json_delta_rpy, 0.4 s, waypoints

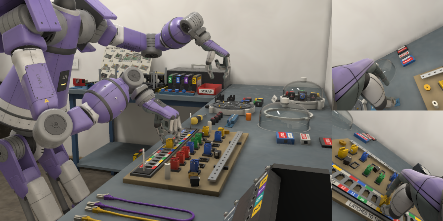R 433 -14 48, 9 0 -100, 100 -2 9, 10, tips 15 30 123, 16 67 124, 7 45 63, -10 43 56. L 517 319 217, 0 0 -100, -97 -25 0, 19, tips 15 -23 124, 15 -71 126, 6 -44 74, -10 -41 66. Base. Camera 797 -1075 384, -32 92 -21, 94 33 0

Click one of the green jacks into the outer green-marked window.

{"right": {"position": {"x": 0.0, "y": 0.0, "z": 1.0}, "grip": 0.20, "thumb": {"thumb_x": 0.0, "thumb_y": -6.9, "thumb_z": 0.4}, "index": {"index_x": -1.0, "index_y": 4.5, "index_z": 0.8}, "middle": {"middle_x": 0.0, "middle_y": -0.6, "middle_z": 9.3}, "ring": {"ring_x": 0.1, "ring_y": -2.7, "ring_z": 8.4}}, "left": {"position": {"x": 0.1, "y": -0.1, "z": 0.1}, "grip": 0.20, "thumb": {"thumb_x": 0.2, "thumb_y": 0.0, "thumb_z": 0.0}, "index": {"index_x": 0.4, "index_y": -0.1, "index_z": -0.5}, "middle": {"middle_x": -0.2, "middle_y": -0.2, "middle_z": -0.1}, "ring": {"ring_x": 0.0, "ring_y": 0.0, "ring_z": 0.1}}, "base": {"forward": 0.1, "left": 0.0, "turn_left": 0.0}}
